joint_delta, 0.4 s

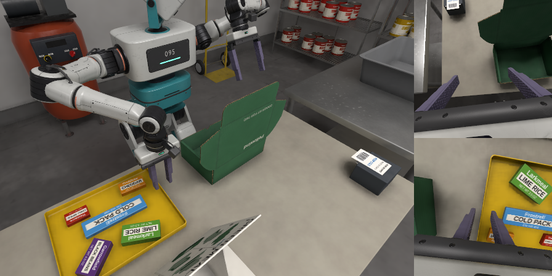R joints 112 48 -120 94 -76 77 44, 495 -286 77, 0 -1 -100, -6 -100 1, 40. L joints 139 60 -101 131 -77 89 69, 394 227 280, 46 0 -89, 0 -100 0, 128. Torso joints 282. Base. Camera 999 -524 734, -58 49 -65, 64 76 1

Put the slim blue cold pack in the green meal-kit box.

R512564496497491521194521 B500500500
